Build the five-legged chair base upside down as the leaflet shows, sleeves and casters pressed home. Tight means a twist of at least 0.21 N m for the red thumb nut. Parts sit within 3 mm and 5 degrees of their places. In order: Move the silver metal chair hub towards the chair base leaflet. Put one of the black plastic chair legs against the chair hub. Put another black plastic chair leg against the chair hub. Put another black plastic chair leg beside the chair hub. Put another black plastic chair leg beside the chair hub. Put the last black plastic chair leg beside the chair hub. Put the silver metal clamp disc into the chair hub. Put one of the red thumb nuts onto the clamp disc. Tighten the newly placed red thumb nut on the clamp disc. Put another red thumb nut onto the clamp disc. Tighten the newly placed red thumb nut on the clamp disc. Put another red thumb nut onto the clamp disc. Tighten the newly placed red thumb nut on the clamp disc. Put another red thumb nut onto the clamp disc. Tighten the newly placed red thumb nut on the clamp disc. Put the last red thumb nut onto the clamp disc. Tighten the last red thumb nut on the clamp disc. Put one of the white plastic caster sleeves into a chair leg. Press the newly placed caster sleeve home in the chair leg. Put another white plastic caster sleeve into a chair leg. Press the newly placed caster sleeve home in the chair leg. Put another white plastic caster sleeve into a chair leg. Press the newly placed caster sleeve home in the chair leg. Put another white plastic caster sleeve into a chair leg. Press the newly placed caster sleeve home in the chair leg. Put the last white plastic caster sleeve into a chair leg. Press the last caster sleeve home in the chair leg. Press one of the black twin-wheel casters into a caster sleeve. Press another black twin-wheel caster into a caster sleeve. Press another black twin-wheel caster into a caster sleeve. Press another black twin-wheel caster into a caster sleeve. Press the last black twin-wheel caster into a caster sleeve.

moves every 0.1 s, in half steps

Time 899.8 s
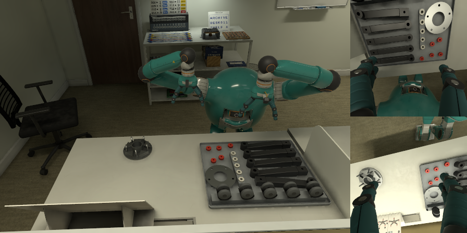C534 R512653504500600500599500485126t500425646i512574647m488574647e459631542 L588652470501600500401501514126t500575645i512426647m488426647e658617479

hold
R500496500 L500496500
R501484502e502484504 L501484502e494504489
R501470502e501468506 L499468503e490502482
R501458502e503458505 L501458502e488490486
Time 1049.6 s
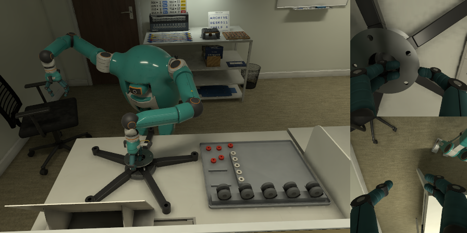C534 R318672568500600500600500505067t500457645i512541647m488542647e327612642 L450702445500600494491494401033t500526629i512476631m488476631e517648482

L504522498
L502516499504498500500
L500512500t500498500i500504497m500504497
L500512500502500499500
L500514500504500498500
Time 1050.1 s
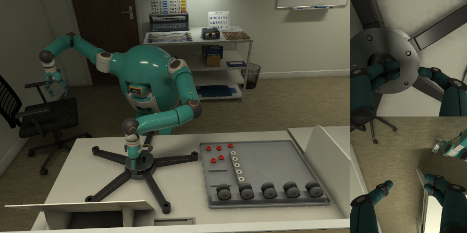C534 R318672568500600500600500505067t500457645i512541647m488542647e327612642 L451707445500600497492497400033t500526630i512476631m488476631e516651482

L500514500506500499500
L500512500509500500500
L500510500507500501500
L500506500504500500500
hold
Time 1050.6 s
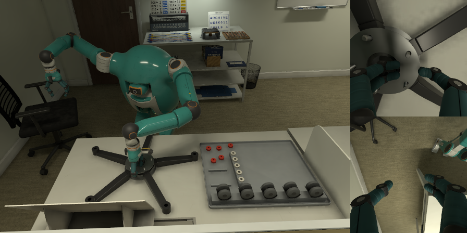C534 R318672568500600500600500505067t500457645i512541647m488542647e327612642 L451710445501600502492502400033t500527630i512476631m488476631e515652482

hold
L500500500500500500500t500498500i500503499m500503499
Lt500499500i500501500m500501500
Lt500501500i500499500m500499500
Lt500502500i500498500m500498500
L501500502t500504500i500496500m500496500
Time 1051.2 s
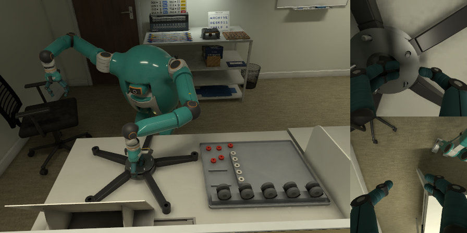C534 R318672568500600500600500505067t500457645i512541647m488542647e327612642 L451710445501600502492502400036t500528630i512475631m488475631e515652482

Lt500505501i500495500m500495500
Lt500506501i500492500m500493500
L500500500t500503500i500495500m500495500
hold
Lm500499500
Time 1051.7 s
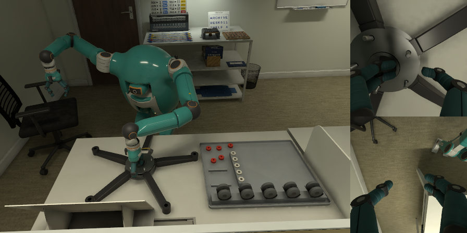C534 R318672568500600500600500505067t500457645i512541647m488542647e327612642 L451710445501600502492502400048t500533630i512468631m488468631e515652482

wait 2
L500496500
L500480500
L500460500
L500446500
L500440500
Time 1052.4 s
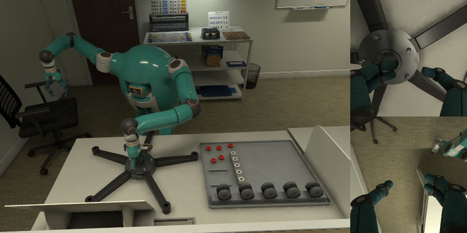C534 R318672568500600500600500505067t500457645i512541647m488542647e327612642 L451703445501600502492502400048t500533630i512468631m488468631e515649481

L500462500
L500486500
hold
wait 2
Lt500505505i500495505m500495505
Lt500514512i500482513m500482513
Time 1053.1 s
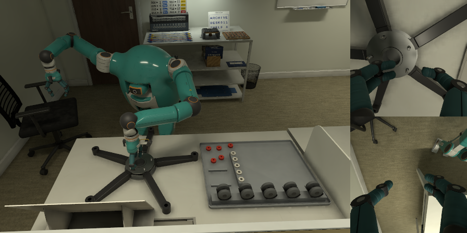C534 R318672568500600500600500505067t500457645i512541647m488542647e327612642 L451697445501600502492502400050t500534631i512467632m488467632e515646481

Lt500528516i500468516m500468516
Lt500534511i500465510m500465510
Li500477503m500477503
Lt500515499i500489499m500490499
hold
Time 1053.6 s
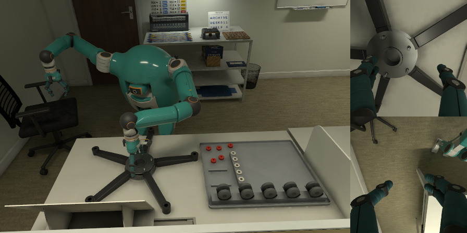C534 R318672568500600500600500505067t500457645i512541647m488542647e327612642 L451698445501600502492502400126t500572646i512427647m488427647e515646481

Li500499500m500499500
L503500501t500496500i500504500m500504500
L526496506500494500500t500488500i500512500m500513500
L552492513500486500500t500488500i500512500
L578488517500480500500t500490500i500511500m500511500
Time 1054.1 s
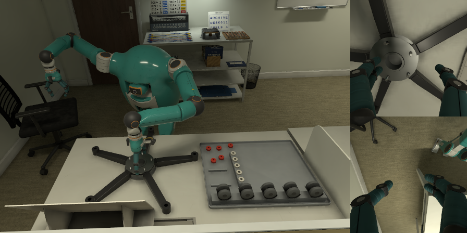C534 R318672568500600500600500505067t500457645i512541647m488542647e327612642 L455697446501600502495502400115t500567646i512434647m488435647e521646482

L591484521500476500500t500493500i500511500m500511500
L599484523500474500500t500495500i500511500m500512500
L599484523500474500500t500495500i500511500m500511500
L599486523500474500500t500494500i500511500m500512500
L599490523500474500500t500493499i500511500m500512500
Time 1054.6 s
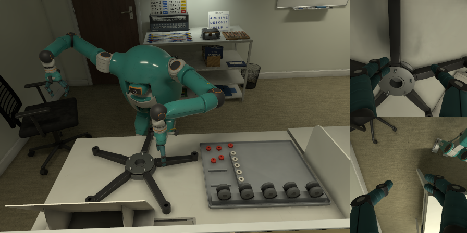C534 R318672568500600500600500505067t500457645i512541647m488542647e327612642 L480693452500600501519501402088t500556646i512451647m488452647e545641492

L600494525500474500500t500492499i500511500m500512500
L600496525500474500500t500491500i500512500m500512500
L599502523500474500500t500491500i500512500m500512500
L601506522502474499500t500491500i500512500m500506500
L601510522502474499500t500491500i500505500m500505500
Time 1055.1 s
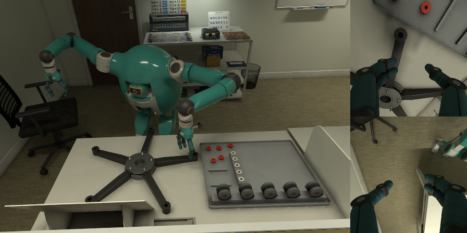C534 R318672568500600500600500505067t500457645i512541647m488542647e327612642 L511692460500600501545501411056t500542646i512469647m488470647e565629510

L599514523500474500500t500488500i500505500m500504500
L597518524500474500500t500488500
L599520523500474500500t500496499i500506499m500505499
L599522523500474500500t500486496i500513497m500513497
L598522522499474498500t500496499i500502499m500503499
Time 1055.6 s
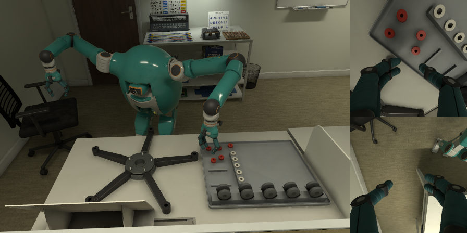C534 R318672568500600500600500505067t500457645i512541647m488542647e327612642 L538697466500600501566501425034t500529645i512478646m488477646e571611527

L586524519499478498500t500487497i500506498m500507498
L568526516498482501500t500503502i500493501m500493501e502484520
L539526509
L513522502500496500500m500493502
L504514503i500497501m500497501
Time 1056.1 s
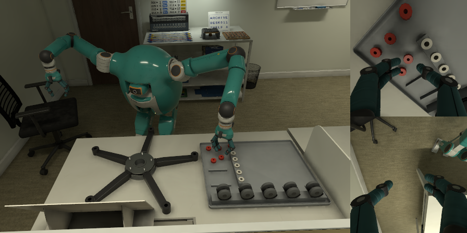C534 R318672568500600500600500505067t500457645i512541647m488542647e327612642 L553704470500600500575500434034t500526645i512475646m488475646e571606531

hold
hold
hold
hold
L499516498
L496534497
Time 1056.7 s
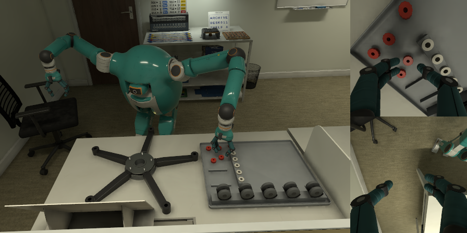C534 R318672568500600500600500505067t500457645i512541647m488542647e327612642 L553706470500600500576500435035t500527645i512474647m488474647e571607531

L497538499
L499534498
L500524500
L500516500
L500508500
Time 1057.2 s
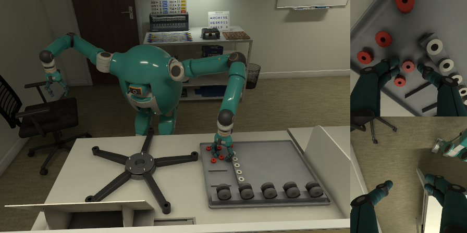C534 R318672568500600500600500505067t500457645i512541647m488542647e327612642 L553714470500600500576500435035t500527645i512474647m488474647e572612528

L500502500500502500500
hold
L500500500
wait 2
Lt500495500i500505500m500505500
hold
Lt500495500i500505500m500505500
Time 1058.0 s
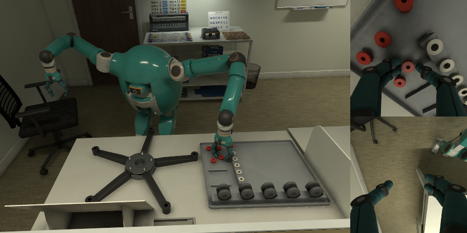C534 R318672568500600500600500505067t500457645i512541647m488542647e327612642 L553714470500600500575500434028t500523645i512478647m488478647e572612528

Lt500495500i500505500m500505500
Lt500495500i500505500m500505500
Lt500495500i500505500m500505500
Lt500499500i500501500m500501500
Lt500493497i500506498m500505498
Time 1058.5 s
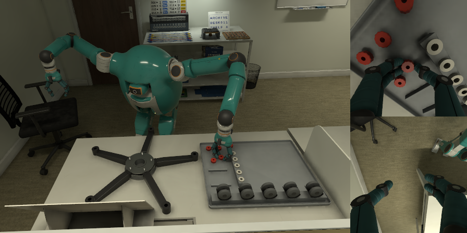C534 R318672568500600500600500505067t500457645i512541647m488542647e327612642 L553714470500600500575500434021t500519646i512481647m488482647e572612528

Lt500485494i500511496m500510496
Lt500480491i500515494m500515494
Lt500482492
Lt500482492i500516494
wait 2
L494478501500498500500
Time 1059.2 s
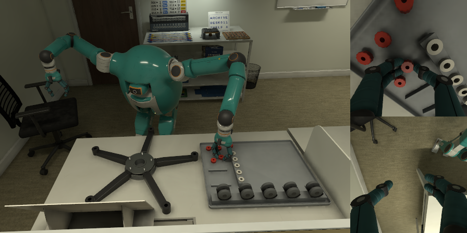C534 R318672568500600500600500505067t500457645i512541647m488542647e327612642 L553714470500600500575500434018t500517645i512482646m488483646e572612528

L481456499500496500500
L451454495500492500500
L423460492500488500500
L408464491500486500500
L403464489500484500500
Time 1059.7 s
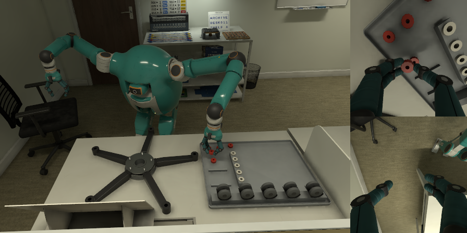C534 R318672568500600500600500505067t500457645i512541647m488542647e327612642 L537703468500600500581500441018t500517645i512482646m488483646e571612527

L401464490500484500500
L401466490501484502500
L401472490501484502500
L401478490500484500500e467558436
L398484489500484500500e456556431
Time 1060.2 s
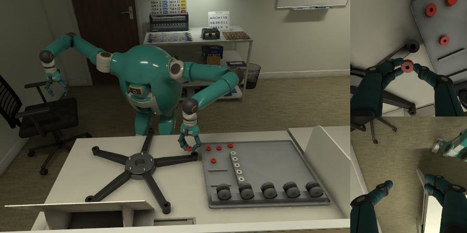C534 R318672568500600500600500505067t500457645i512541647m488542647e327612642 L513695466500600500588500452018t500517645i512482646m488483646e567627513

L396490488500484500500
L396498488501484502500
L398502489501484502500
L398504489498484501500
L399506491498484501500
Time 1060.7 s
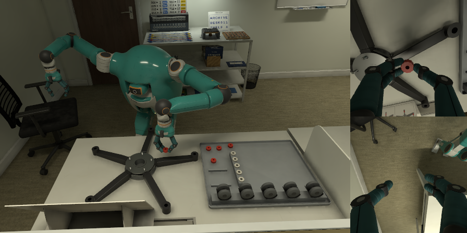C534 R318672568500600500600500505067t500457645i512541647m488542647e327612642 L482694462500600500595500468018t500517645i512482646m488483646e549641494

L411512491500486500500
L428516494500488500500
L459520495
L486520499
L498512501
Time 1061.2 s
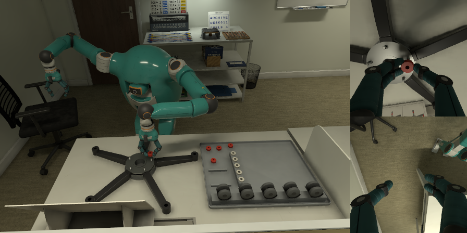C534 R318672568500600500600500505067t500457645i512541647m488542647e327612642 L466698461500600499597499476018t500517645i512482646m488483646e535647487

L500504500
hold
hold
hold
L502510499502498504500
L505520497503496505500
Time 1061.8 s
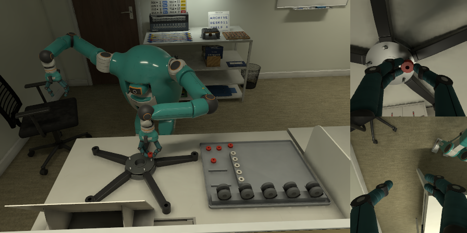C534 R318672568500600500600500505067t500457645i512541647m488542647e327612642 L466699460499600500597501476018t500517645i512482646m488483646e535648487

L504520498503498505500
L502518499501500502500
L499518498
L500520500
hold
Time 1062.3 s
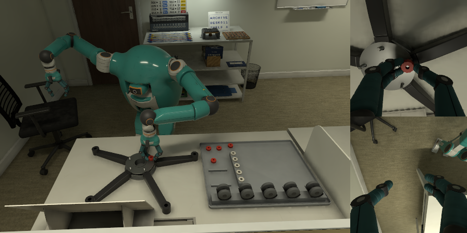C534 R318672568500600500600500505067t500457645i512541647m488542647e327612642 L466705460497600501597503477018t500517645i512482646m488483646e536650488

L500504500
hold
hold
L499506498500544500500t500477489i500520492m500519492
L499506498500588500500t500475488i500522491m500520492
L499506498500602500500
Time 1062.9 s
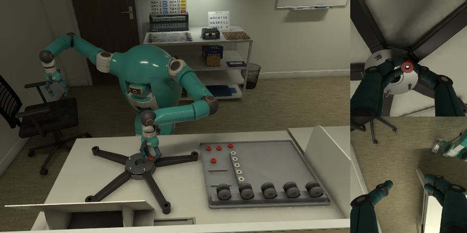C534 R318672568500600500600500505067t500457645i512541647m488542647e327612642 L466705460497600502585503448017t500517645i512482646m488483646e536650488

L497506499499604498500m500521492
L497506499499604498500e490490494
L497506499499606498500
L497508499499606498500
L497506499499604498500
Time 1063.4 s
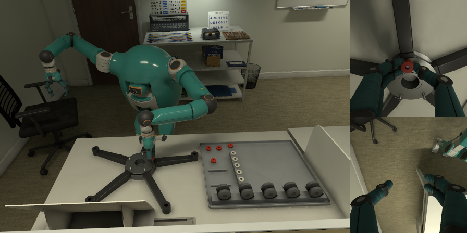C534 R318672568500600500600500505067t500457645i512541647m488542647e327612642 L465705460501600502494502400017t500517645i512482646m488483646e534648487

L498506501502604499500
L496508502500606500500
L496506502499606498500
L496506502499604498500
L498508501500604500500
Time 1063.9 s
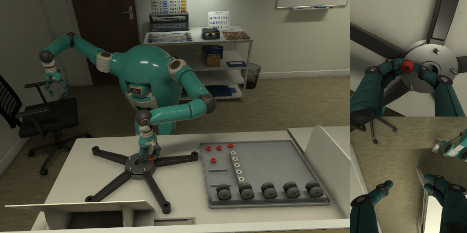C534 R318672568500600500600500505067t500457645i512541647m488542647e327612642 L465705460503600501414503449017t500516645i512482646m488483646e533647486

L499506503500606500500
L499506503500606500500
L499508503500606500500
L499506503500606500500
L499506503499604498500e504488500
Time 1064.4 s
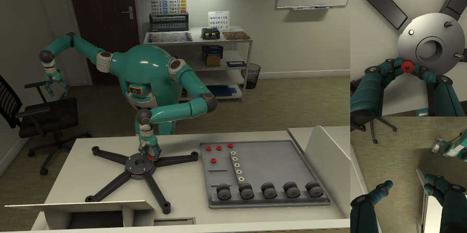C534 R318672568500600500600500505067t500457645i512541647m488542647e327612642 L465705461503600498410503544017t500517645i512482646m488483646e534645486

L499508503500604500500
L501506502500606500500
L501506502500606500500
L501508502500606500500
L501508502500606500500
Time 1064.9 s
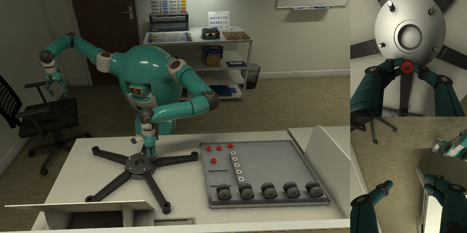C534 R318672568500600500600500505067t500457645i512541647m488542647e327612642 L466705461500600497487503599017t500517645i512482646m488483646e536643487

L501506502500606500500
L500506500502604499500
L502508499501604497500
L502508499499606498500
L500506500500600500500
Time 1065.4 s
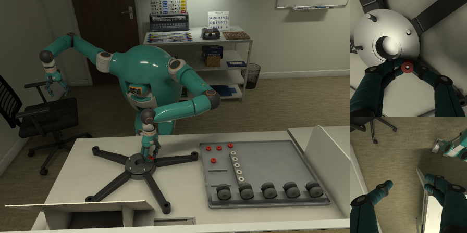C534 R318672568500600500600500505067t500457645i512541647m488542647e327612642 L466705461498600498575503566017t500517645i512482646m488483646e537642488

L500508500502562499500
L500508500502522499500
hold
hold
L498504501t500481492i500517494m500516494
L498500501501498497500t500493498i500506498m500506498
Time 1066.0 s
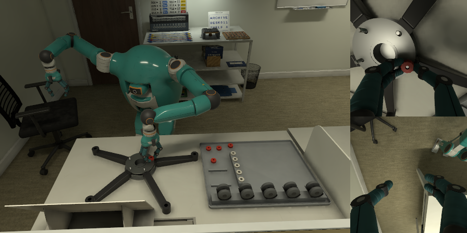C534 R318672568500600500600500505067t500457645i512541647m488542647e327612642 L466705461498600499586503552017t500517645i512482646m488483646e537642488

L497498499503496496500t500501500i500499500m500499500e490490494
L497496499503490496500t500502500i500498500m500498500e491494496
L497496499502454499500t500502499i500497500m500497500
L497498499500414500500t500503500i500496500m500496500
L498500501500396500500t500504500i500496500m500496500
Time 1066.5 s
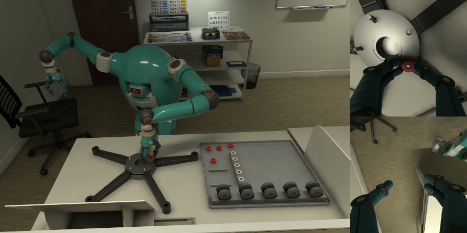C534 R318672568500600500600500505067t500457645i512541647m488542647e327612642 L466704461500600500562500579025t500521645i512479647m488480646e536642487

L498500501500392500500t500504500
L498500501501392502500m500498500e500500500
L500500500501392502500t500501500
L500500500500392500500
L499502498500392500500
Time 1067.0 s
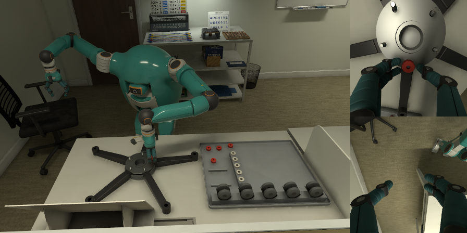C534 R318672568500600500600500505067t500457645i512541647m488542647e327612642 L466704461500600500475500597032t500525645i512476647m488477647e535642487

L499500498500392500500
L500500500500392500500
L500500500500392500500e500502500
L499500498501392502500
L499500498501392502500
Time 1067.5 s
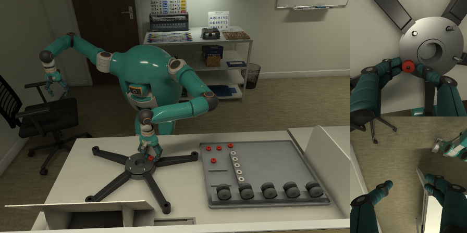C534 R318672568500600500600500505067t500457645i512541647m488542647e327612642 L465704460500600500402500518032t500525645i512476647m488476647e535644487

L500502500500394500500
L499500498500394500500
L499500498500392500500e499496498
L502500499500390500500
L502500499500392500500
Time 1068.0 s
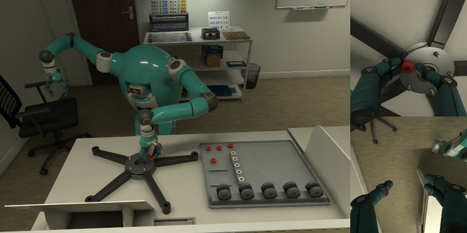C534 R318672568500600500600500505067t500457645i512541647m488542647e327612642 L465704460500600500433500426032t500525645i512476647m488476647e535644487

L502500499501392502500
L500500500501392502500
L500500500500392500500
L501500502500392500500
L503500501501392502500
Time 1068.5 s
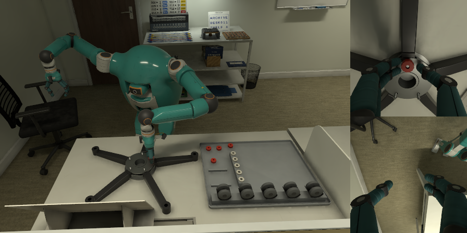C534 R318672568500600500600500505067t500457645i512541647m488542647e327612642 L466704460500600500528500404032t500525645i512476647m488476647e535646487

L502500499501392502500
L500500500500390500500
L501502502502392499500
L501500502501392502500
L500500500501400502500e501500502
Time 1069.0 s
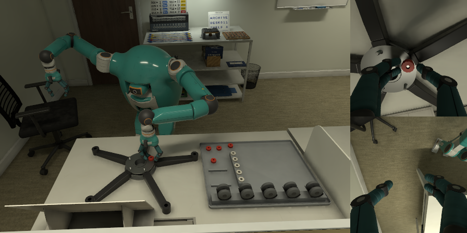C534 R318672568500600500600500505067t500457645i512541647m488542647e327612642 L466704460500600500597500475032t500525645i512476647m488476647e535649488

L500500500500438500500
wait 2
L500500500500500500500
hold
Lt500496500i500504500m500504500
Li500505500m500505500
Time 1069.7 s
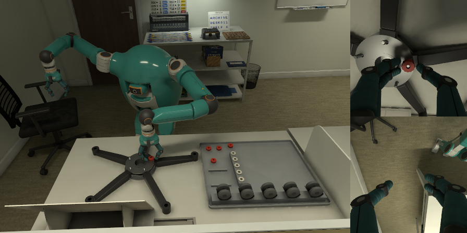C534 R318672568500600500600500505067t500457645i512541647m488542647e327612642 L466704460500600500600500502030t500524645i512477647m488477647e535648488

L501500502500502500500t500496500i500505500m500505500
Lt500496500i500505500m500505500
L499500503500504500500t500496500i500505500m500505500
L498500501500506500500t500501500i500502500m500505500
L500500500500510500500t500491496i500507497m500507497
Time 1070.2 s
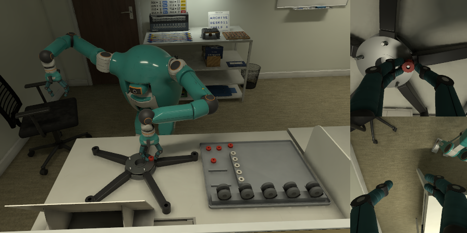C534 R318672568500600500600500505067t500457645i512541647m488542647e327612642 L466704461500600500600500499021t500521646i512482647m488483647e535648488

L500502500500524500500t500480491i500514494m500513494
L500502500500542500500t500476489i500517493m500516493
L500500500500570500500
L500502500500594500500i500517493m500516493
L500504500499602498500t500477489m500517493
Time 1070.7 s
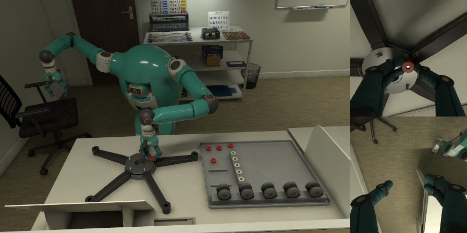C534 R318672568500600500600500505067t500457645i512541647m488542647e327612642 L466705460499600500586501449017t500518644i512484646m488484646e536648488

L500504500499604498500t500476488i500518492m500518492
L500504500499604498500t500475488i500519492m500519492
L500506500499604498500
L500508500499604498500
L500508500499606498500
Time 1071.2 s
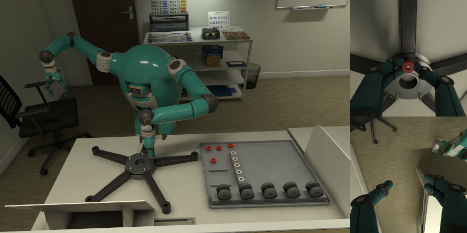C534 R318672568500600500600500505067t500457645i512541647m488542647e327612642 L465705460500600500505500400017t500518644i512484646m488484646e535647487

L500508500502606499500
L500508500502604499500e499492498
L498508501499604498500e498488496
L498508501497604499500e499494498
L500508500500604500500
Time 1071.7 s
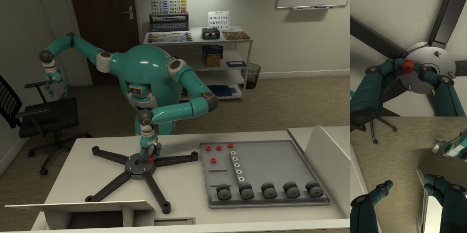C534 R318672568500600500600500505067t500457645i512541647m488542647e327612642 L465705461500600500419500441017t500518644i512484646m488484646e535644487

L500508500500606500500
L500508500500606500500
L500508500499604498500
L500508500499604498500
L501508502500604500500
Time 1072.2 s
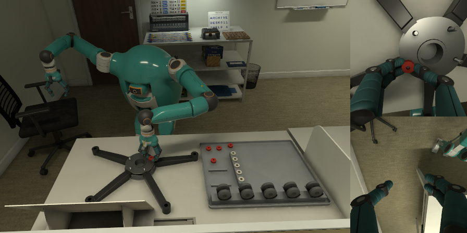C534 R318672568500600500600500505067t500457645i512541647m488542647e327612642 L465705461501600500403501526017t500518644i512484646m488484646e535643487

L501508502500604500500
L500508500500606500500
L500508500500606500500
L500508500500604500500
L500508500499604498500e500494500
